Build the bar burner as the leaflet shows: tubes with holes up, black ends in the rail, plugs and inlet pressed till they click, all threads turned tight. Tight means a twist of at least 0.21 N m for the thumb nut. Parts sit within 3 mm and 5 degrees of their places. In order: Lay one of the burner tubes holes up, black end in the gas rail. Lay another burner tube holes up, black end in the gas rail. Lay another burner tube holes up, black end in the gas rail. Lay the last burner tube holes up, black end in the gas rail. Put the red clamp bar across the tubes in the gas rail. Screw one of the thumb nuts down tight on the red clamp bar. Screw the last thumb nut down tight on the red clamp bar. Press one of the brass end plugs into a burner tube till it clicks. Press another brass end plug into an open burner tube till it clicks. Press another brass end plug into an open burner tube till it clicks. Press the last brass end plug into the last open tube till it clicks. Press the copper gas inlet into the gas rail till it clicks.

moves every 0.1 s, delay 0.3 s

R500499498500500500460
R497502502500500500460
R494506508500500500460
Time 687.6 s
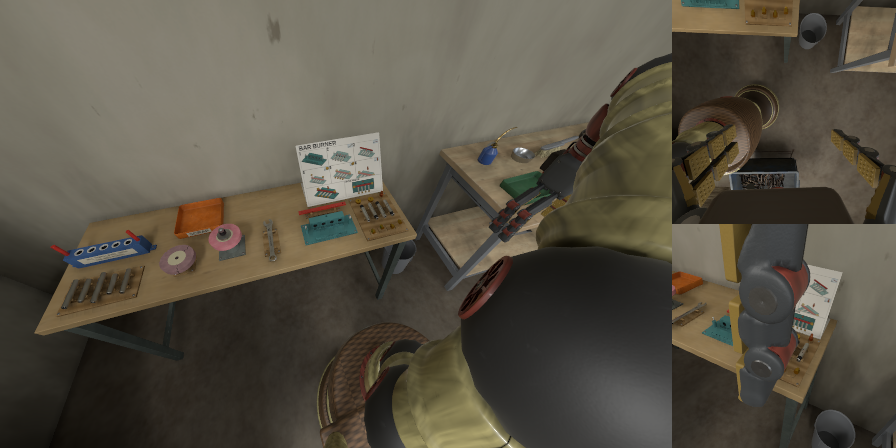C551 R605599331500600500593500536132e532531257

R487514519
R479524531501501500460
R473531539501501500460
R470534543501501500460
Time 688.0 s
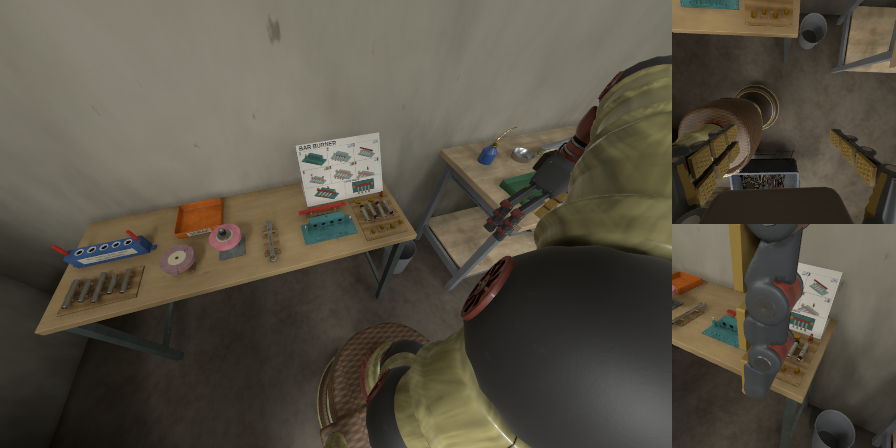C551 R602602335500600499593500536123e533532257

R469535545501501501460
R469536546501501501460
R469536546501501501460
R468536546501500501460
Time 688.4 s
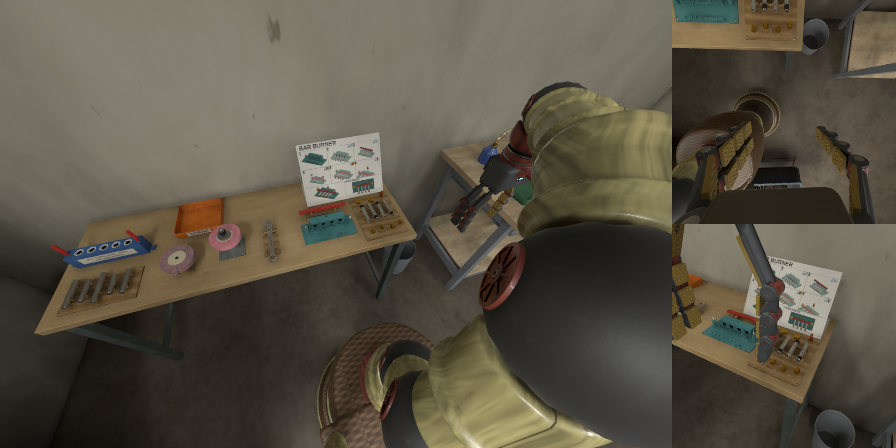C551 R590617354500600499594500534087e539532264

R468536546502500501460
R468536546502501500467
R468536545
R468535546502501501500
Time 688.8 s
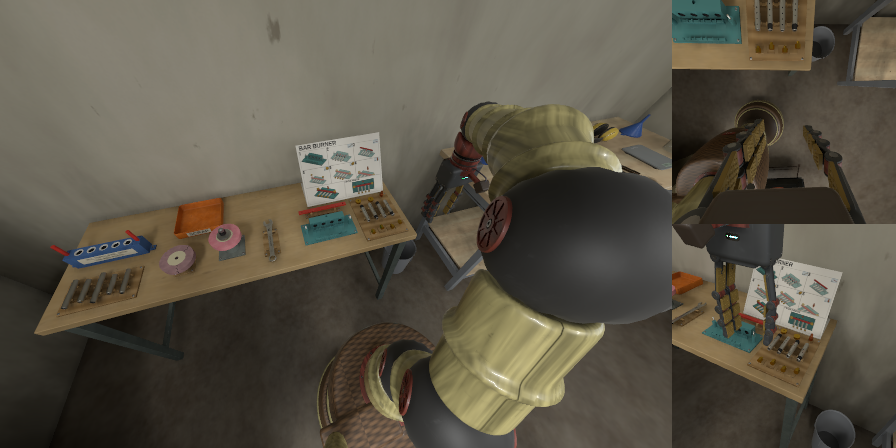C551 R576633374500600499594500534051e544535279

R468535546
R468536546501501501500
R468536546501501500500
R468536546502501500500
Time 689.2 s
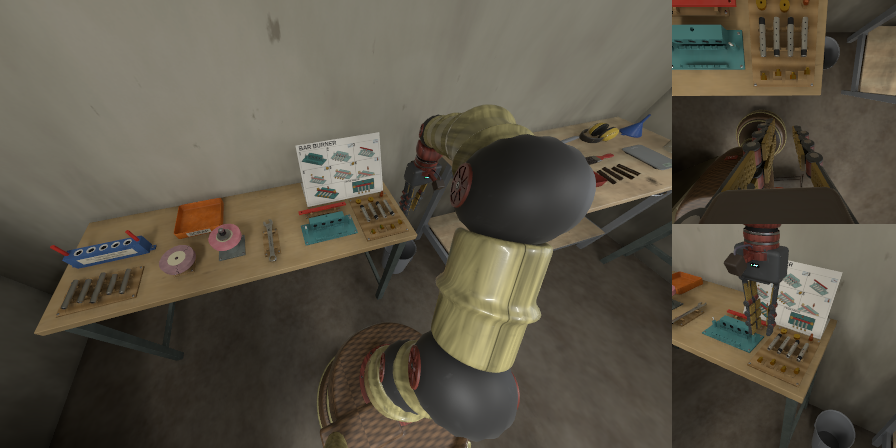C551 R563650394500600499595500532027e546540298

R468536546
R469537545502501501500
R470538543
R472540541501501500500
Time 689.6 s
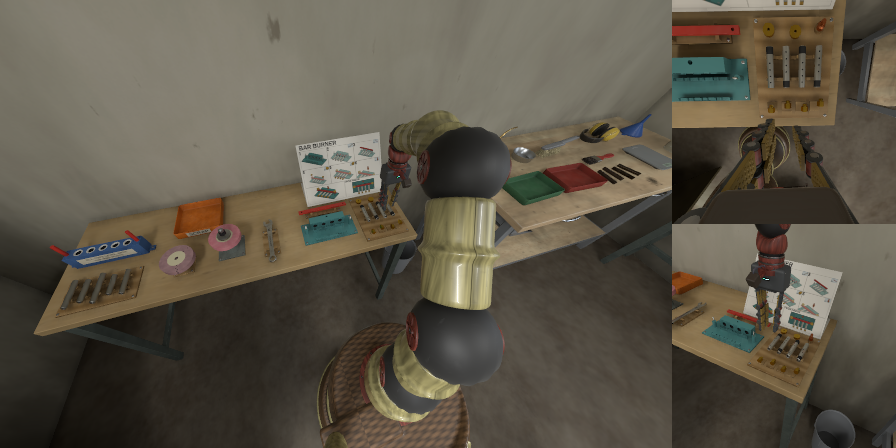C551 R549666413501600499595500531027e543551319

R477539533502501500500
R484536522
R492527511
R498518503
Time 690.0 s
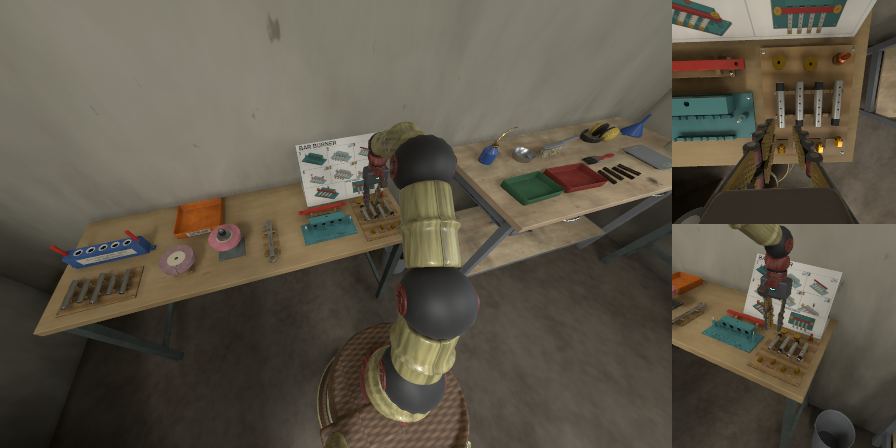C551 R537684430501600498596500529027e538565337

R500509500
hold
hold
hold
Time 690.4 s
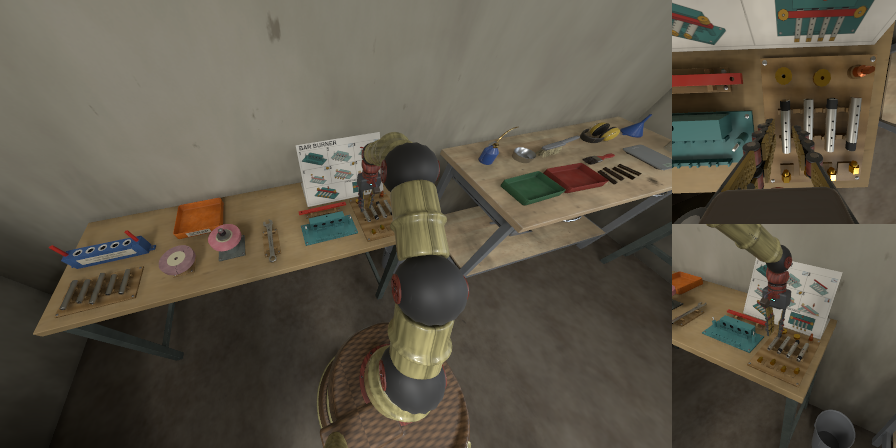C551 R536694433500600500596500529027e538571342

hold
hold
R500497498
R500496497
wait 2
R499499499
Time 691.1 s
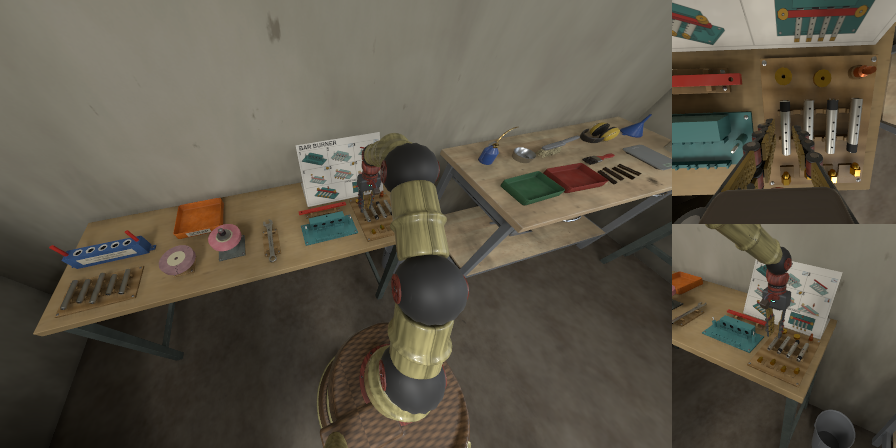C551 R536693433500600500596500529027e538570341

hold
R500501498
R502505496500501500500
R503510496
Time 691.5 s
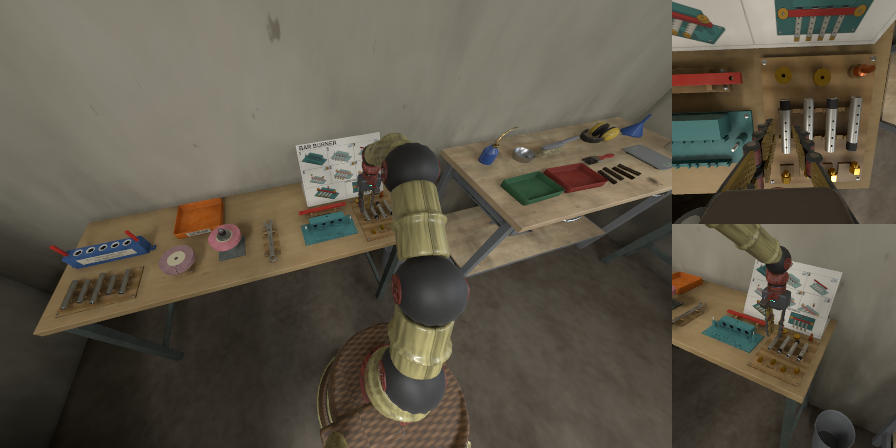C551 R535693433500600500596500529027e538570342

R502514497
R501514498
R500511499
R500505499500500500500
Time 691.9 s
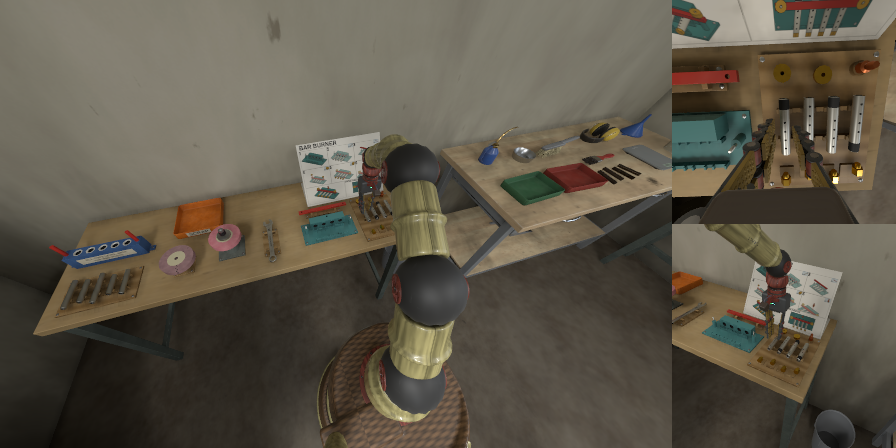C551 R536697432500600500596500528027e538572343

hold
hold
R499497499500500500486
R499498499
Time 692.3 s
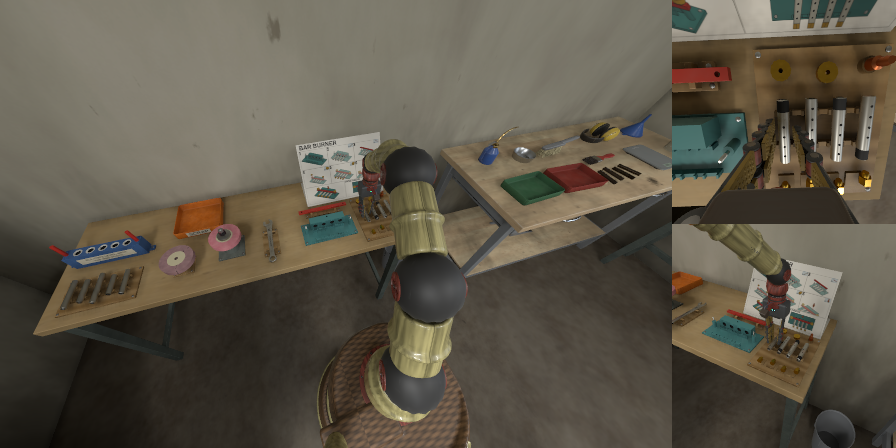C551 R537702432500600499596500528027e538574344

hold
hold
hold
hold
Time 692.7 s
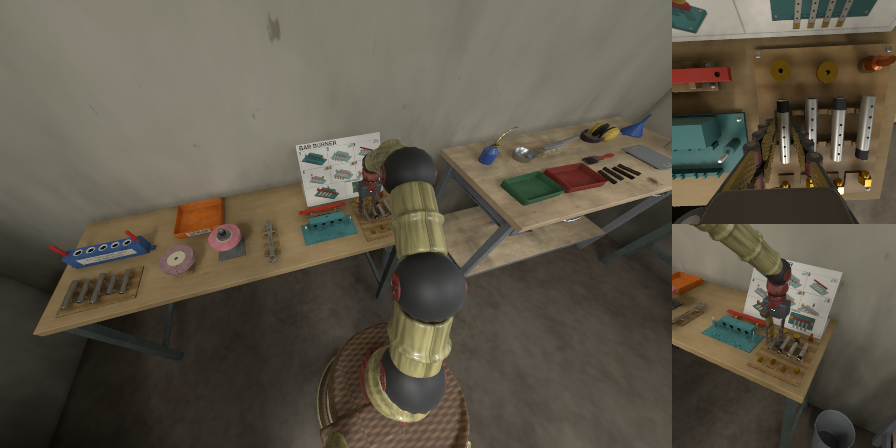C551 R537702432500600499596500528027e538574344

hold
R500498499500500500493
R500498499500500500504
hold
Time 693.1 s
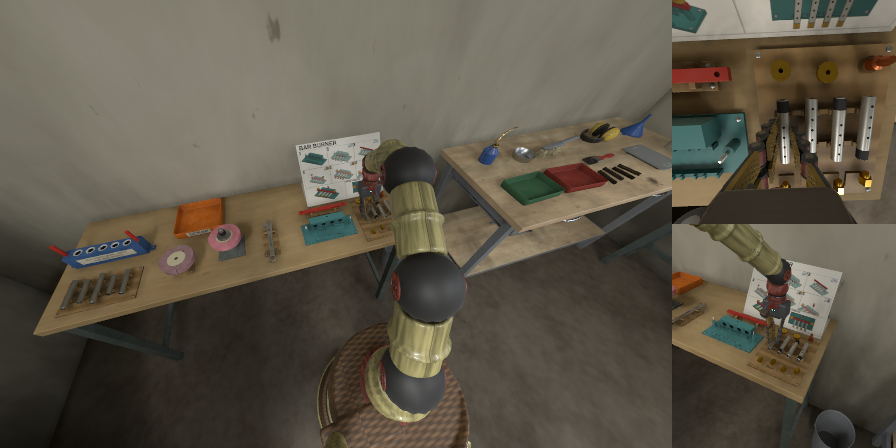C551 R537702432500600499596500528018e538574344

R499498498
hold
hold
hold
hold
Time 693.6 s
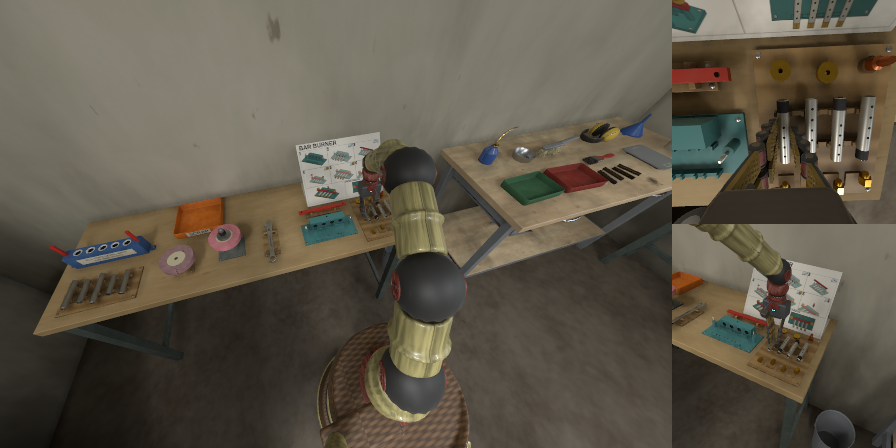C551 R537702432500600499596500528018e538574344

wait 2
R500491499
R499483499
R496475497
R490474492
R476476484
R463481476
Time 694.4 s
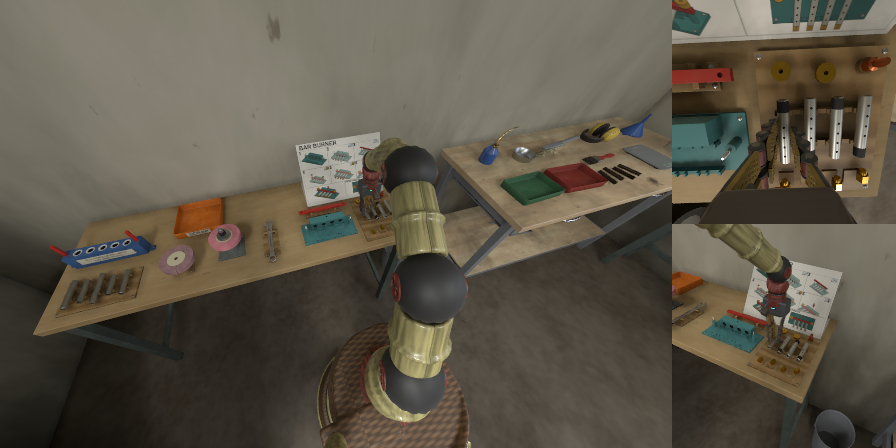C551 R536697432500600499596500528018e538571342

R453486471
R448491468
R446495467
R446497466
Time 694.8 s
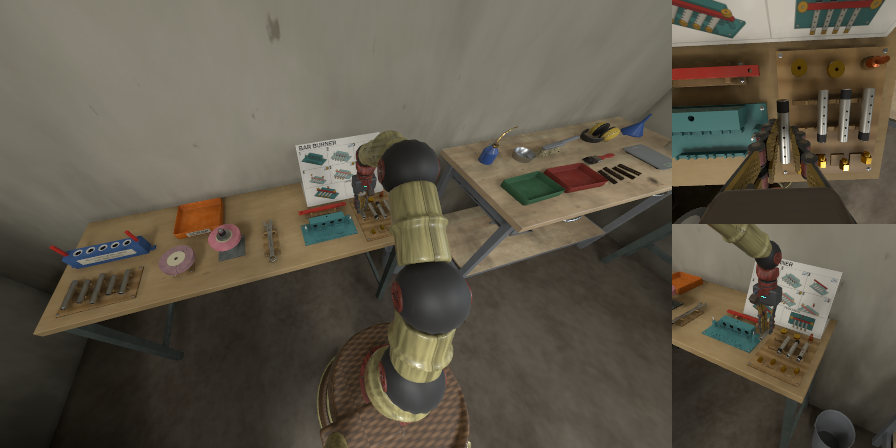C551 R524689425500600500596500528018e531563334

R447499467499500501500
R449501468
R455506471
R463511476499500501500
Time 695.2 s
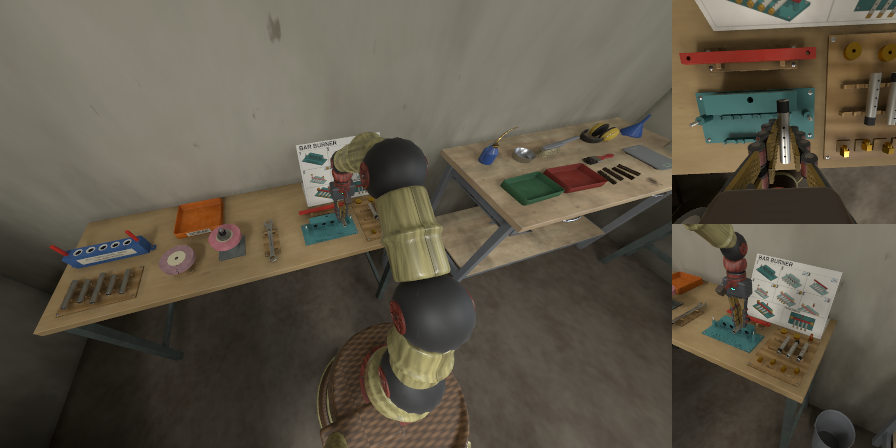C551 R501687411501600500596499528018e522559325

R476517484
R488520492
R497517497
R501512499
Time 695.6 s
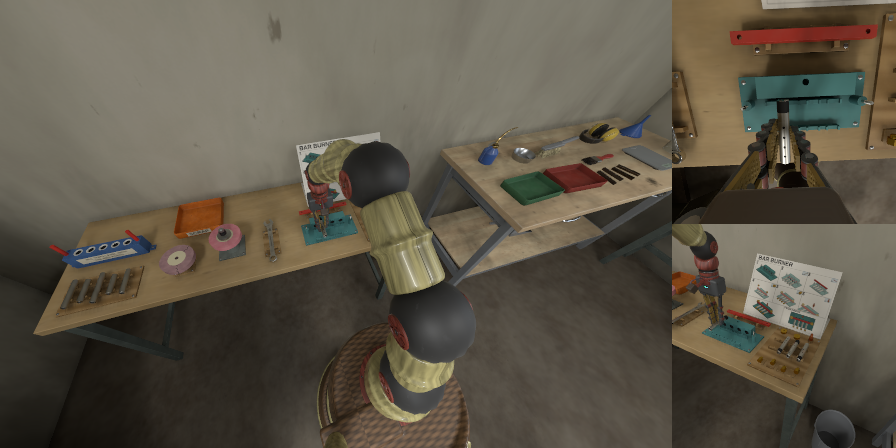C551 R483691400501600499596500528018e515559323

R502505499
R501500499500500500500
hold
hold
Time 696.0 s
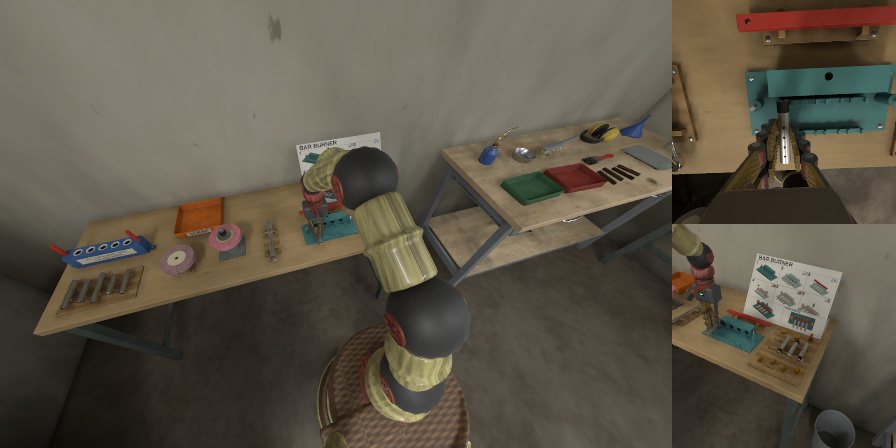C551 R481699398500600498596500528018e513562325

hold
hold
R502498500
R503498500
hold
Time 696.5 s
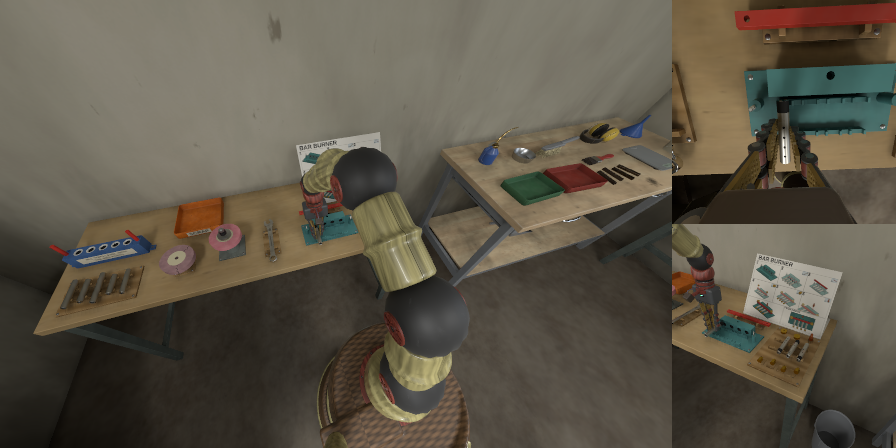C551 R481699399500600498596500528018e513562325

hold
hold
R501499500
R501501500
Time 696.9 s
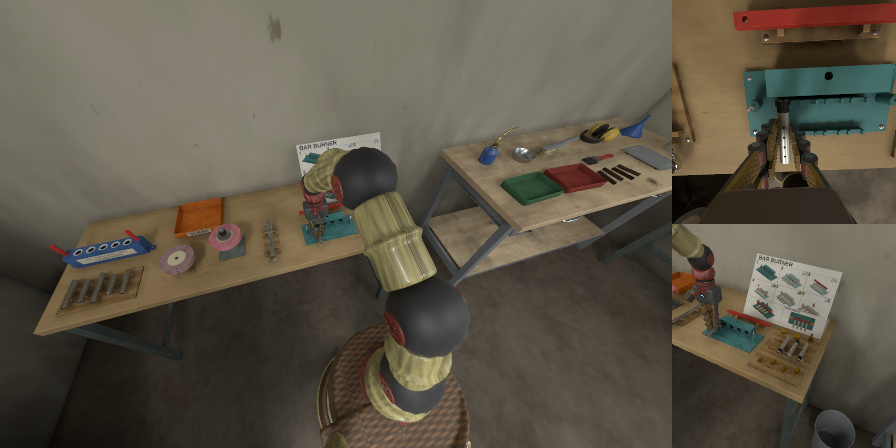C551 R481699399500600498596500528018e514562325

R502503501
R502503501
R502502501
R501500502
R500498503
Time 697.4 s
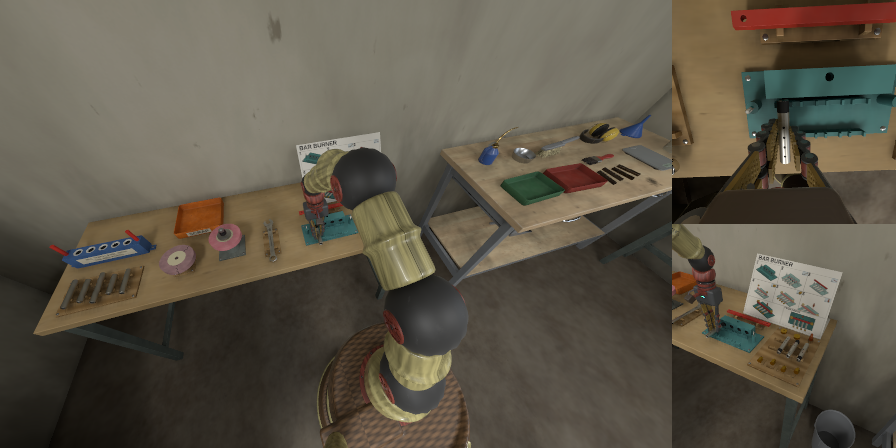C551 R482700399500600498596500528018e513563326

R499498504
R499498504
R500498505
R500498505
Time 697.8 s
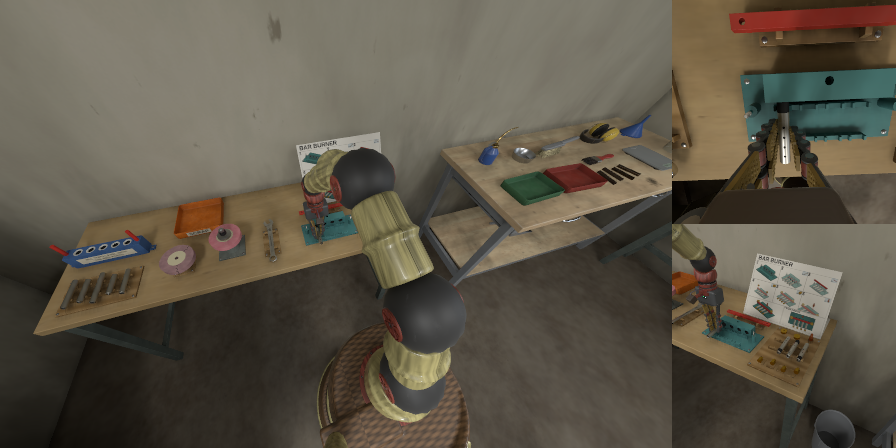C551 R481701401500600498596500528018e513564327

R500498504
R500498503
R500498503
hold
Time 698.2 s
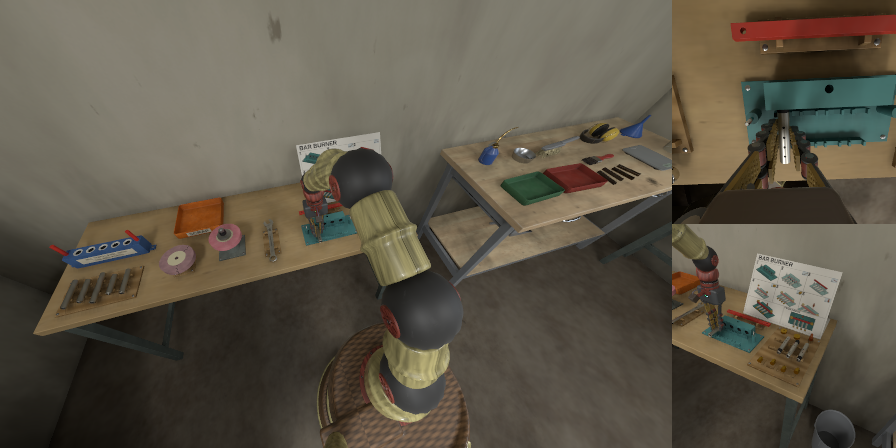C551 R481701403500600498596500528018e513565328

R500498501501500500500
hold
hold
R501498500
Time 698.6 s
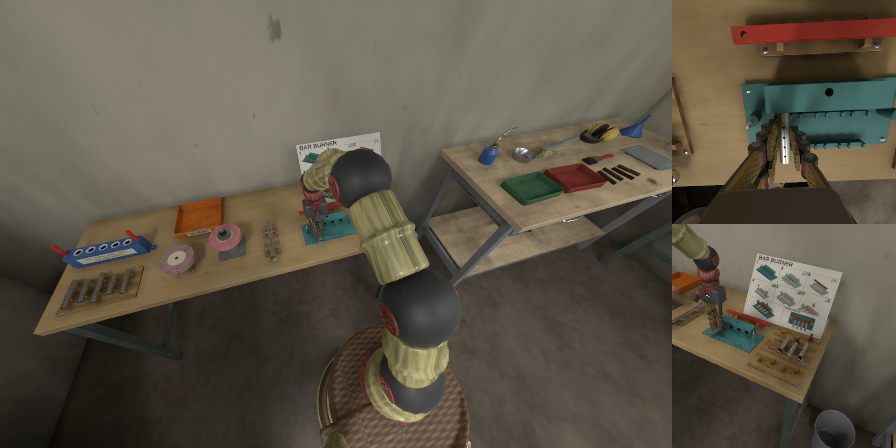C551 R480701404501600498596500528018e512565329

hold
hold
hold
R501498500500500500510
R501498501500500500507
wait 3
R501498500
hold
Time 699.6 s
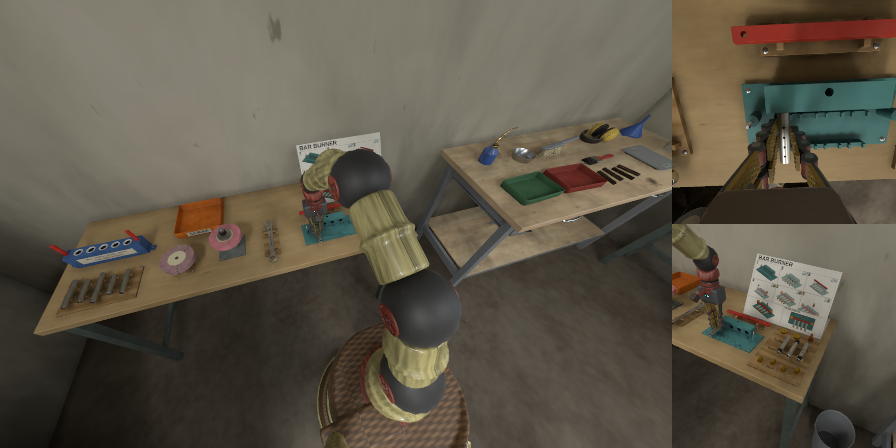C551 R480701404501600498596500528019e512565329

hold
hold
hold
R501491499
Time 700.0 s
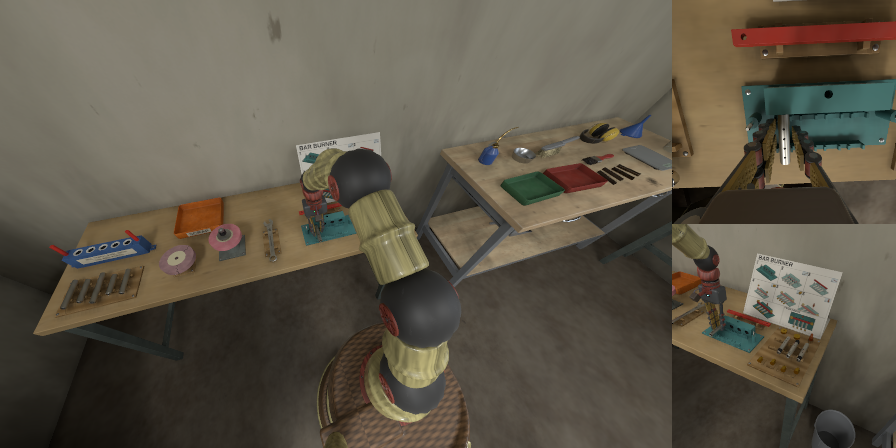C551 R480701404501600498596500528025e512565329

R502483500500502500503
R508478503500509500500
R516479506500518500500
R526483511500532501500
R535487515500545501500
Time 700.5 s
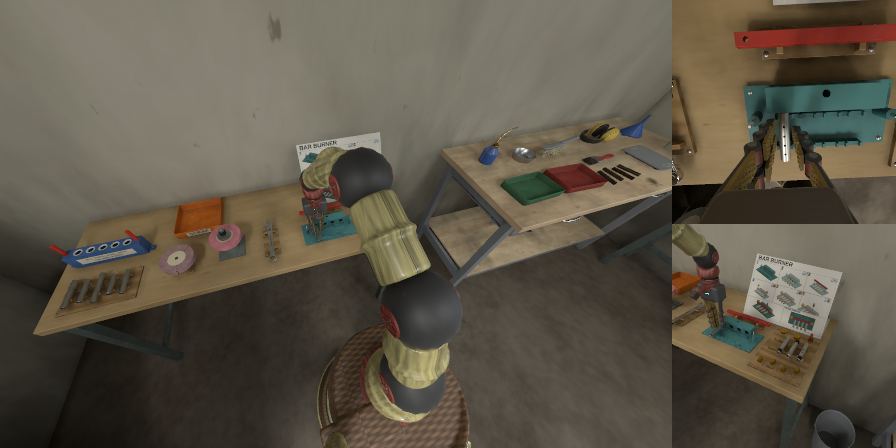C551 R481696405501600499597500525025e514563327

R541492518500552500500
R542495519500555499500
R542497518500556499500
R542497518501555499500
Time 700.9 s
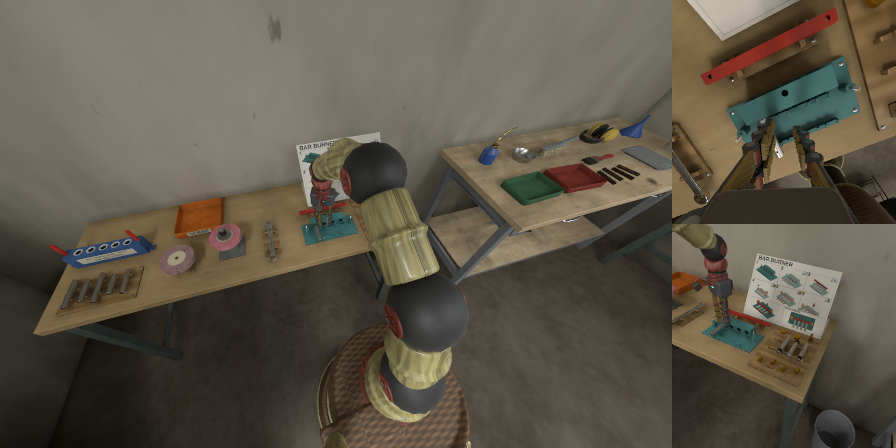C551 R492690410499600499596500472028e521561328

R542498518501555499500
R542497518501556500500
R541497518501556500500
R541497518500555499500
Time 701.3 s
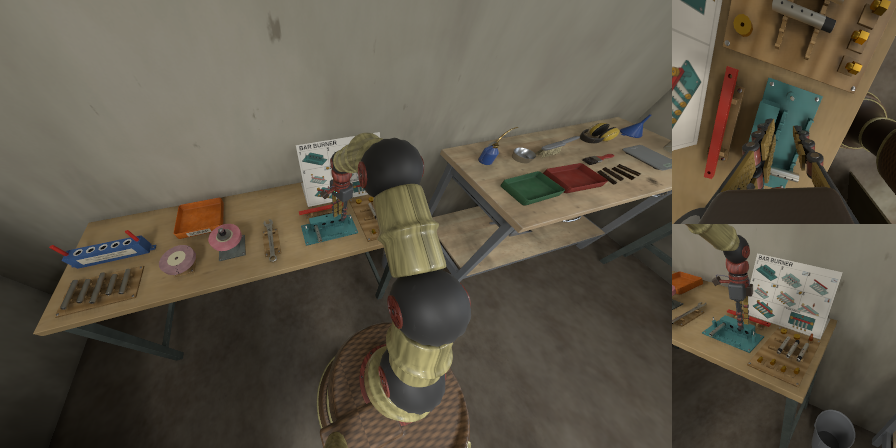C551 R510690418499600499544499410028e528562332

R541498518500555499500
R540498518500555499500
R538498516500551499500
R533501514501545499500
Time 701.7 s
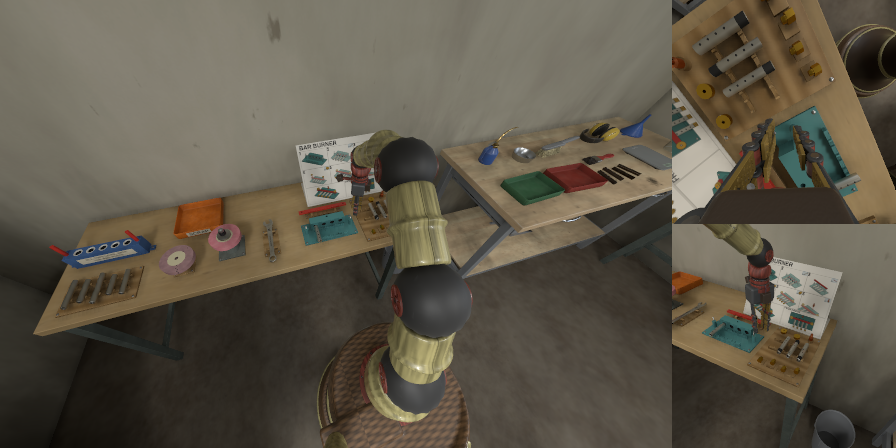C551 R528689427499600499462499407028e536565338

R525506510501535499500
R516509507501524499500
R508511503500513499500
R502510500
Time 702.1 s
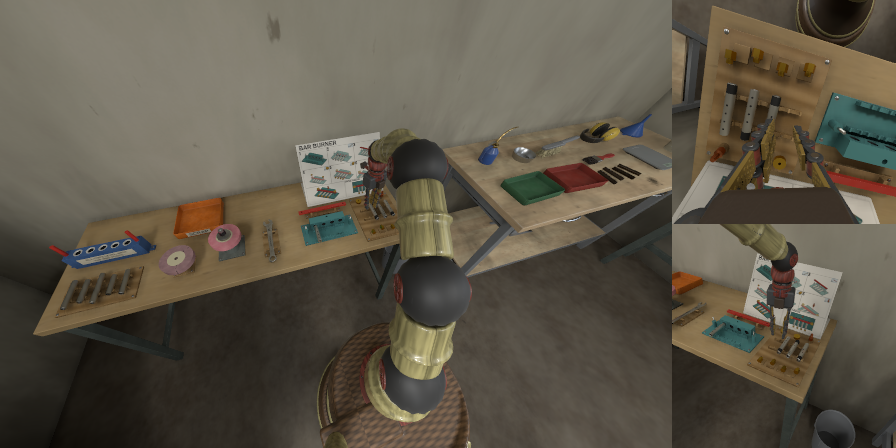C551 R544690434500600499410499456028e542570342

hold
R499500498501500500500
hold
hold
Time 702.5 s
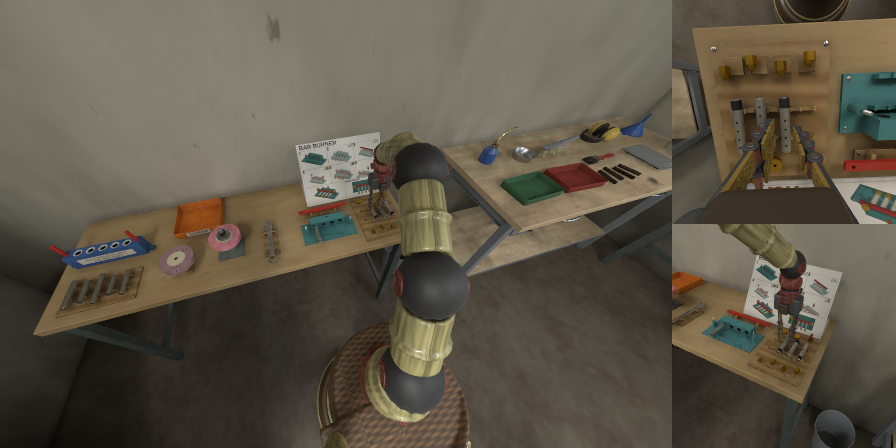C551 R547695435500600499404500472028e543572344

hold
hold
R498498499
R497498498
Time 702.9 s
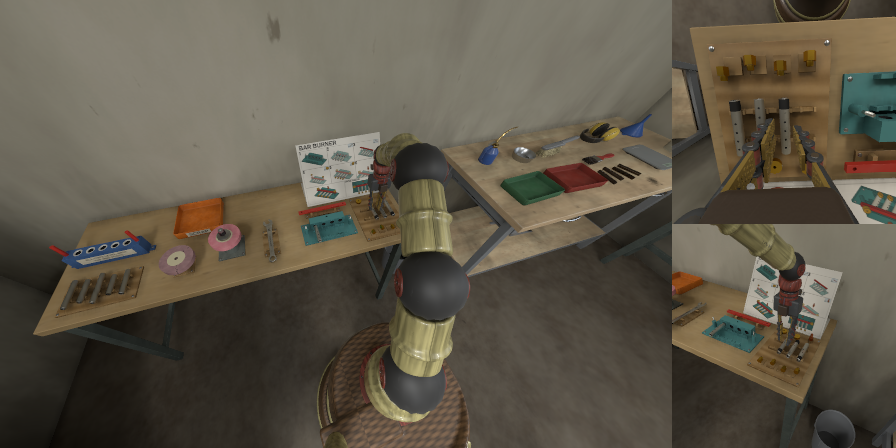C551 R547695435500600500404500472028e543572344

hold
hold
hold
R500502499
R500506499
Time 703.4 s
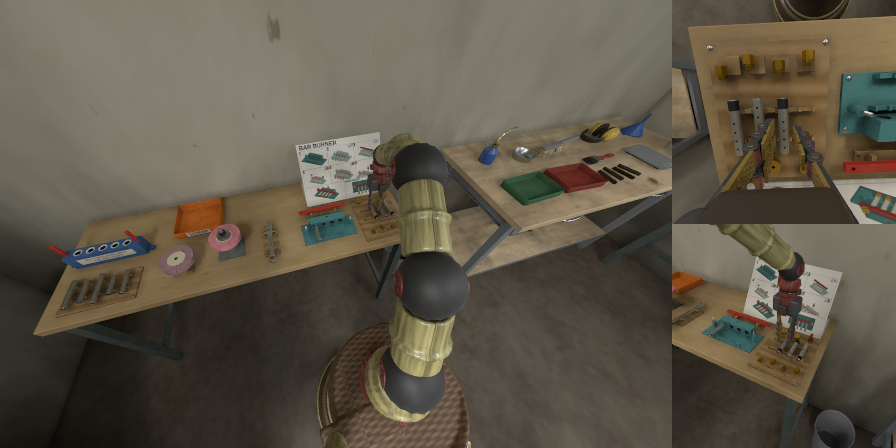C551 R546695435500600500404500472028e543572344

R500510498
R500511498
R500509498
R499505499
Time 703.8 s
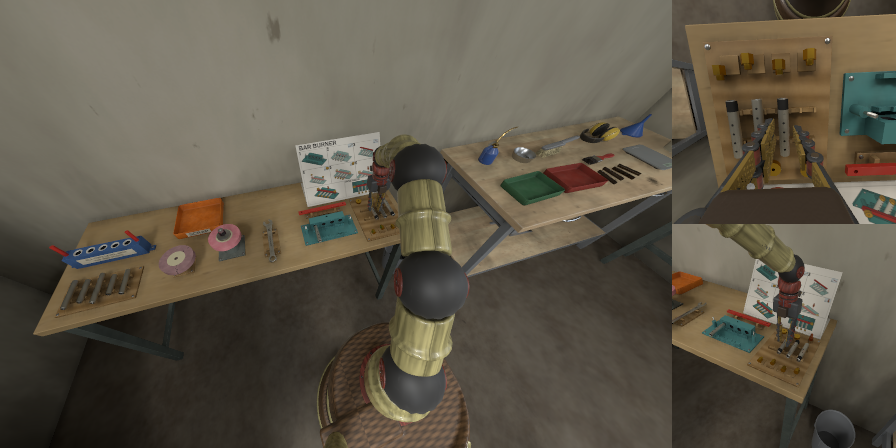C551 R547698435500600499404500472028e543574345

R499501499
hold
R500499498500500500485
hold
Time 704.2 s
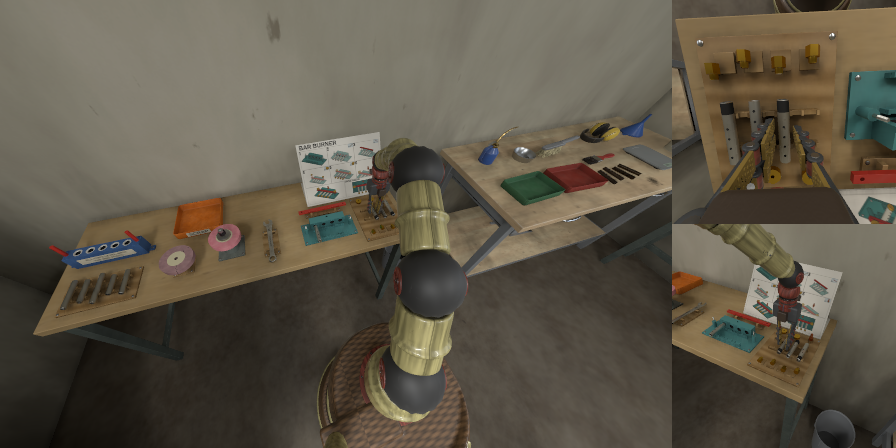C551 R546702435500600500404500472028e543575346

hold
hold
hold
hold
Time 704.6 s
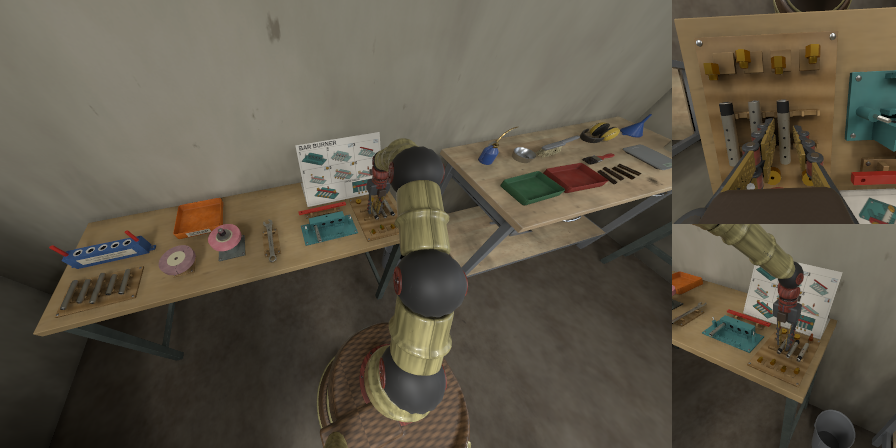C551 R547702435500600499404500472027e543575346

hold
hold
R499497499500500500493
R499497499500500500504
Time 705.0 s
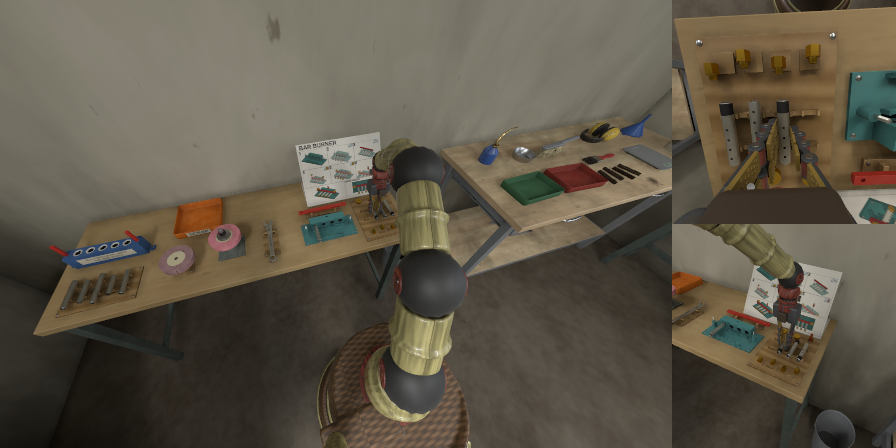C551 R547702435500600499404500472018e543575346

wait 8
R500498498
hold
hold
hold
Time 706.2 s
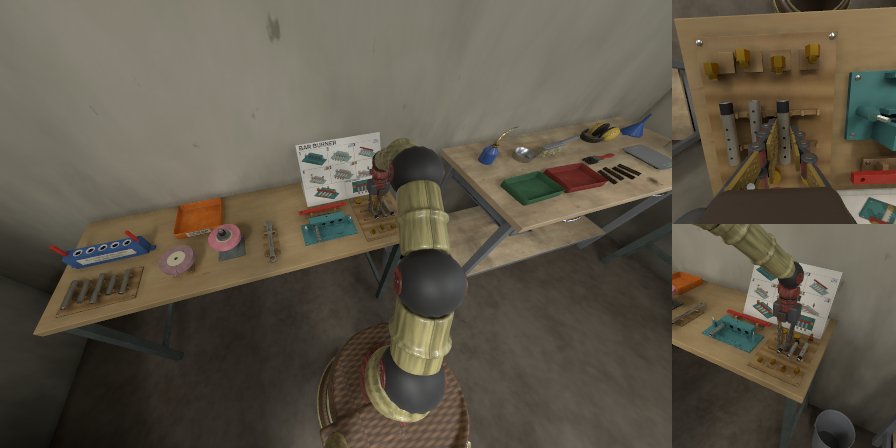C551 R547702435500600499404500472018e543575346

R499490499
R499481498501499500500
R497476497501495500500
R493475494500489500500
R484479490499476500500
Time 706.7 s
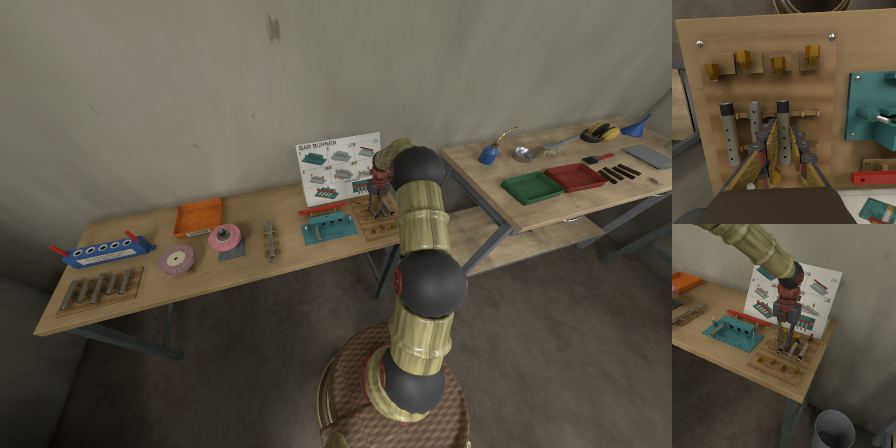C551 R547700435500600500404500472018e543573344

R476483486499464500500
R471489482500455500500
R468493480500449500500
R467496478499447500500
